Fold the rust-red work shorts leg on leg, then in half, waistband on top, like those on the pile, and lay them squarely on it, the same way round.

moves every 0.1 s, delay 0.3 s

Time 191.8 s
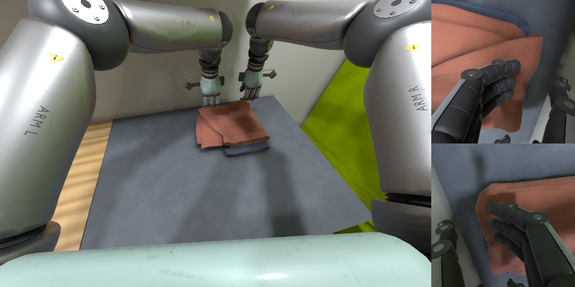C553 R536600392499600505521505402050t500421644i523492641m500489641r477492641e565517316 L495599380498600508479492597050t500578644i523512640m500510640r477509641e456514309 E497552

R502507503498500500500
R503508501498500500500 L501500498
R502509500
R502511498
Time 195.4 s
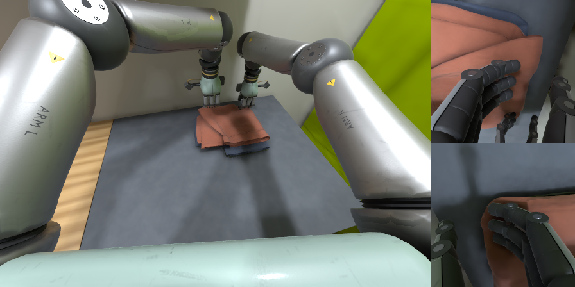C553 R536616398500600500521500402049t500421644i523491640m500488640r477491641e553533321 L495599380499600508479492597050t500578644i523512640m500510640r477509641e456514309 E497552

R503491495502501500500
R503489494502500501500
R502488494502500501500
R502487495502500500500
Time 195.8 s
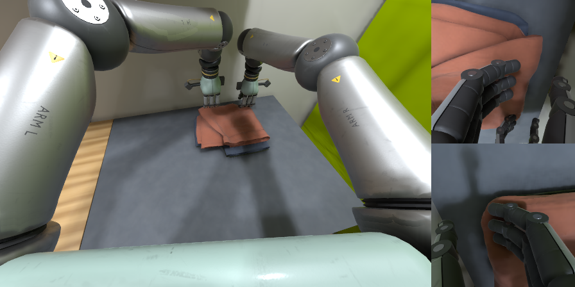C553 R537613398500600501520501402049t500421644i523491640m500488640r477491641e555530321 L495599380499600508479492598050t500578644i523512640m500510640r477509641e456514309 E497552

R502487495502500500500
R502486495502500501500
R502487495502500501500
R502488495502500501500
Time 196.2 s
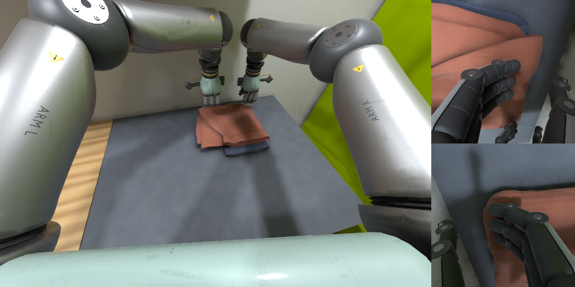C553 R536606397499600505521505402049t500421644i523491640m500488640r477491641e559524319 L495599380499600508479492598050t500578644i523512640m500510640r477509641e456514309 E497552

R502490495502501500500
R502492496
R501495497501500500500
R501498497
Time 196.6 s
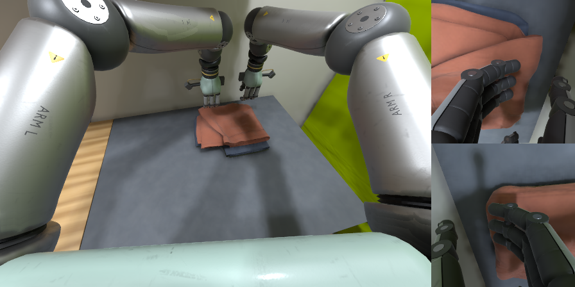C553 R537601397499600508520508402049t500421644i523491640m500488640r477491641e563520318 L495599380499600508479492597050t500578644i523512640m500510640r477509641e456514309 E497552

R502500497
hold
hold
R503501493501500501500t500509503i500518505m500518505r500518505 L501501495502500501500t500491503i500482505m500482505r500482505
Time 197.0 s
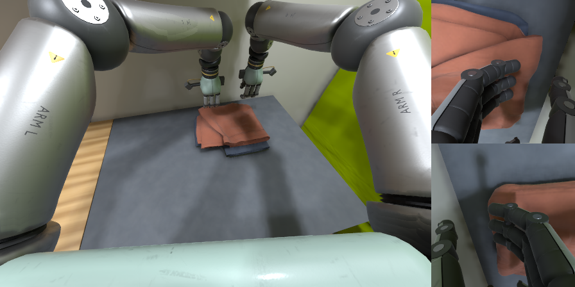C553 R537599397499600509521509403049t500421644i523491640m500488640r477491641e564519317 L495599380499600508479492597050t500578644i523512640m500510640r477509641e456514309 E497552

R504501490502500501500t500527503i500547506m500555506r500549506 L502501491503500501500t500473503i500446506m500452506r500453506
R506501487503500501500t500529500i500545505m500552505r500545505 L504500489504499501500t500471501i500448506m500454506r500455506
R505501486504500501500t500518498i500540502m500537502r500540501 L504500488505500501500t500482498i500463502m500460502r500460502
R505500485504500501500t500503497i500524500m500524499r500526499 L503500487506500502500t500497497i500477499m500476500r500477500
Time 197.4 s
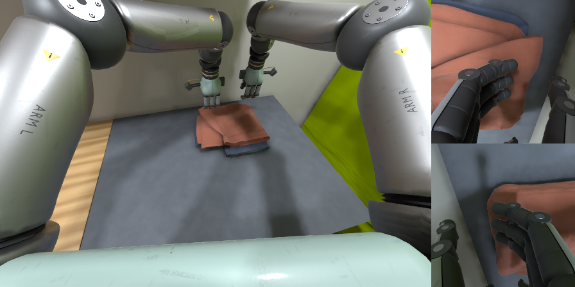C553 R537599395498599510521510403059t500431647i523508645m500507645r477509646e568517316 L495599379498599510479489597059t500569647i523493646m500492645r477492645e454512309 E497552

R505499484504500501500t500494498i500520499m500519499r500520499 L504499486506500502500t500506498i500481499m500480499r500480499
R506499482504500501500t500490499i500516499m500517499r500515499 L505499485506500501500t500510499i500483499m500484499r500484499
R506499481504500502500t500488500i500514500m500514500r500513500 L506499483507500501500t500512500i500486499m500485499r500485499
R507498480505500502500t500488500i500512500m500512500r500512500 L505499482508500502500t500511500i500488499m500487499r500487499
